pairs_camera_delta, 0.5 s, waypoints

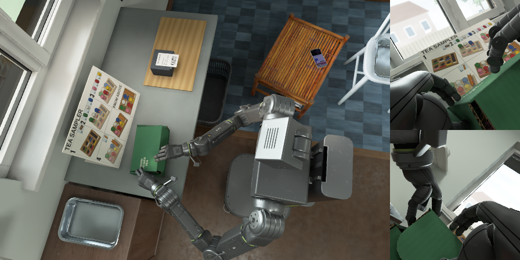R -160 131 1198, -77 27 57, -60 -2 -80, 41, tips 11 13 104, 20 66 105, 6 66 105, -8 33 55, -18 33 50. L -227 197 1205, -25 -19 95, 83 46 32, 30, tips 14 -23 103, 20 -65 105, 5 -66 105, -8 -34 54, -18 -33 49. Base. Camera 2095, -10 -29 -95

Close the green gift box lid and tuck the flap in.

R: position x=+10 y=+0 z=+4 rotation rx=+4.1 ry=+18.9 rz=-3.3 grip=+1 thumb thumb_x=+2 thumb_y=+0 thumb_z=+1 index index_x=+0 index_y=+0 index_z=+0 ring ring_x=+0 ring_y=+0 ring_z=+0 little little_x=+0 little_y=+0 little_z=+0 | L: position x=+0 y=+1 z=+5 rotation rx=+0.0 ry=+0.2 rz=-0.1 grip=+6 thumb thumb_x=-1 thumb_y=+8 thumb_z=+2 index index_x=+0 index_y=+4 index_z=+0 middle middle_x=+0 middle_y=+5 middle_z=+0 ring ring_x=+0 ring_y=+0 ring_z=+1 little little_x=+0 little_y=+0 little_z=+1 | base forward=+0 left=+0 turn_left=+0.0
